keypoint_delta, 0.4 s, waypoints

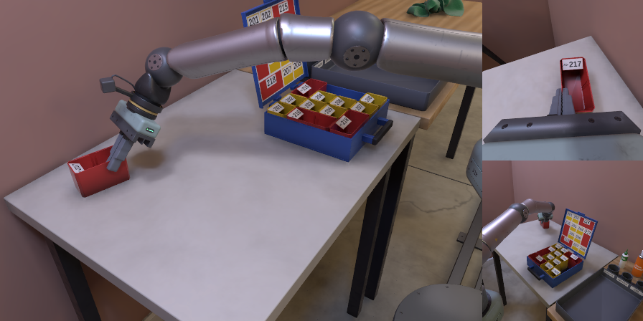R -277 487 701, -53 76 -37, -59 -2 81, 1. Camera 540, -2 57 82, 100 3 0

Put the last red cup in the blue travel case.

R506463497493500510500500503
